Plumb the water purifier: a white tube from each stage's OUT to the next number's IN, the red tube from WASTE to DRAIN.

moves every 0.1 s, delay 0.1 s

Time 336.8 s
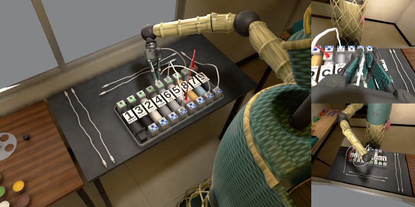C555 R503763473516562423402499479012e603688487

R496500497
R498497498
hold
hold
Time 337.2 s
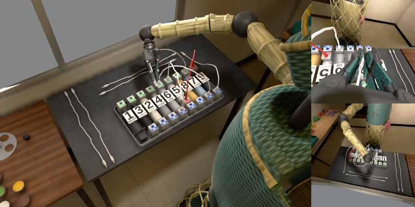C555 R502763472517562424402499478012e602690487

hold
hold
hold
R503497498501499500500
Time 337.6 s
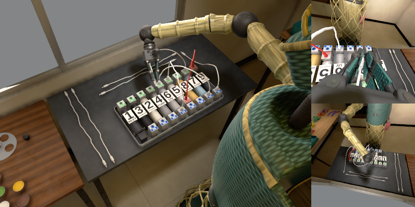C555 R502763472517562423402499478012e602690487

R518483492506491502500
R535467486513483505500e528454508
R544459484517479507500e535444507
R546462485517477509500e539446504
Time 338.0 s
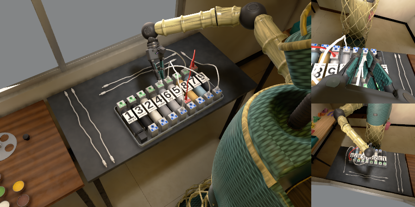C555 R512755468525572436407499462012e608680488

R546473489517477511500e544455503
R547484493517478513500e551464502
R549500496517478515500e556473501
R550514498517479517500e561486501
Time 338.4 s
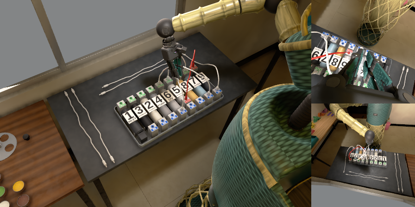C555 R532745463527590467425498433012e628660490

R548528501516480519500e567501501
R546537504514480521500e572512499
R545542506512481522500e576516495
R543542506511483523500e573502489
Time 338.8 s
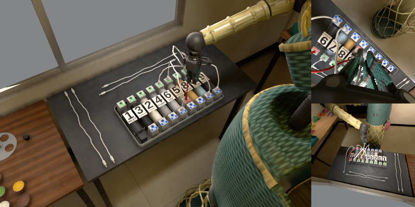C555 R553759464504600494450497413012e656659489

R540542506510484523500e568503485
R536542506508485522500
R528542505505488518500
R521541505503492513500
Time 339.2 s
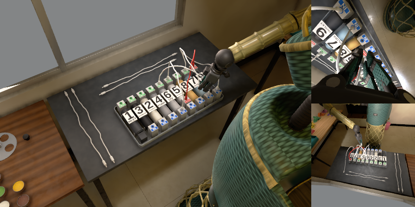C555 R569777465471596505473497404012e687664483

R511536504502496507500
R503529502
R499518500500500500500
R499510500e500509501
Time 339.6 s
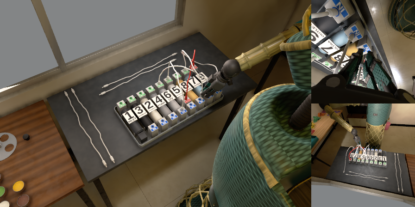C555 R574791467462592505479496402012e697676480

R500504500
hold
hold
R499500500
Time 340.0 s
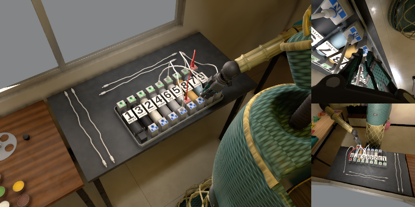C555 R574793467462592505479496402012e697679481

hold
hold
hold
R499502500
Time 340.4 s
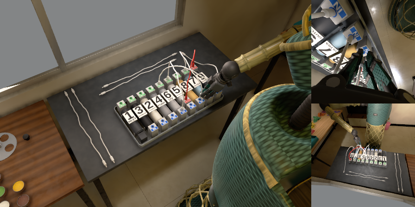C555 R574793467462592505479496402012e697679481

R499504500
R499505500
R499505499
R499505499
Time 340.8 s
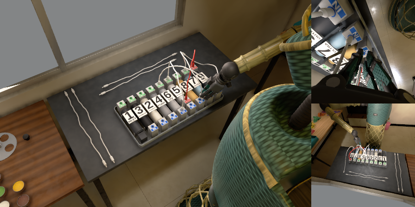C555 R573795467462592505479496402012e696680481

R499505500
R500505500
R500506499
R500506499
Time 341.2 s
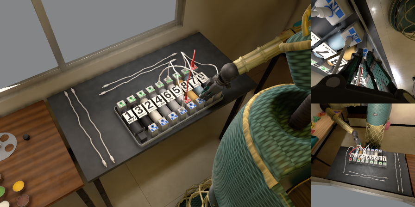C555 R573798467462592505479496402012e695681482

R500505500
R500506500
R500508500500500499500
R500510500500500498500
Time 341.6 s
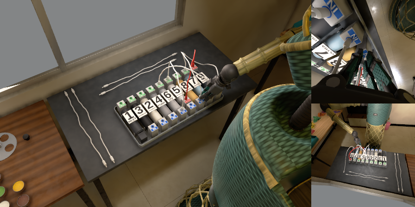C555 R573799467461592505479496402012e696682481

R500509500
R500510500499500497500
R500511500
R500512500
